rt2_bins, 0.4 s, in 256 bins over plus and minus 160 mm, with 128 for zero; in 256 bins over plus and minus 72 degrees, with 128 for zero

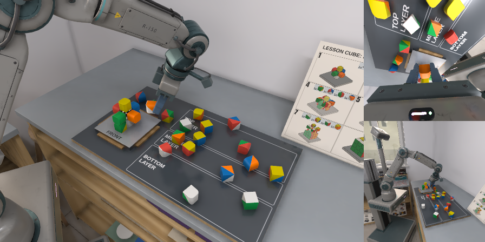R 504 173 894, -34 20 -92, -51 -86 0, 29. Camera 325 -405 1351, 31 70 -65, 92 -40 1

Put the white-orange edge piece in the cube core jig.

0 117 143 101 128 129 88 255
